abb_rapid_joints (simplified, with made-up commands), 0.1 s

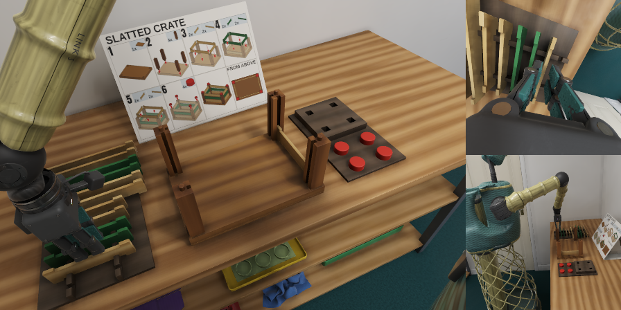R joints 109 -10 48 93 112 47 12, 611 252 888, 0 0 -100, -97 25 0, 16. Torso joints 754. Base. Camera 213 162 1361, 60 -37 -71, -60 -79 -9
MoveAbsJ [108.6,-10.2,48.2,93.1,112.2,46.6,11.8], v10, fine, tool0;
g_MoveTo 16.2;
Set_torso [754.0];
Set_base [0.0,0.0,0.0];

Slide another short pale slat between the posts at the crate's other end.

MoveAbsJ [108.4,-10.5,47.9,93.0,111.7,46.2,12.7], v40, fine, tool0;
Set_base [0.1,0.0,0.0];
